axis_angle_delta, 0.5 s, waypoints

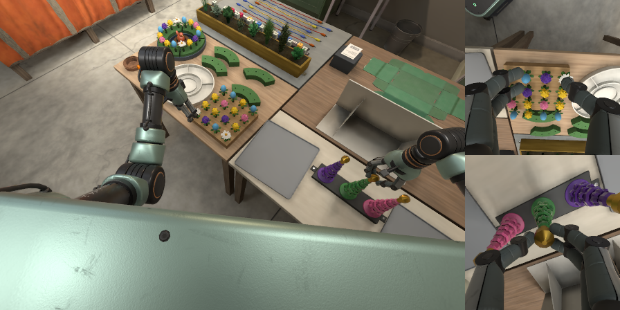R 382 -450 191, 0 1 -100, 85 53 0, 18, tips 0 -17 145, 12 17 147, -12 17 146. L 557 230 229, 9 -7 -99, 59 81 -1, 50, tips 0 34 146, 12 -33 147, -12 -33 147. Base. Camera 115 5 815, 43 5 -90, 10 -99 0

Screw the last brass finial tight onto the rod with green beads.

right position: 0.0 0.2 0.0; rotation: 0.00 0.00 -1.00 64.3; gripper: 0.3; thumb: 0.0 1.7 -0.7; index: 0.0 -1.5 -0.6; middle: 0.0 -1.2 -0.5
left position: 0.0 0.0 0.0; gripper: 5.0; thumb: 0.0 0.0 0.0; index: 0.0 0.0 0.0; middle: 0.0 0.0 0.0
base: 0.0 0.0 0.0
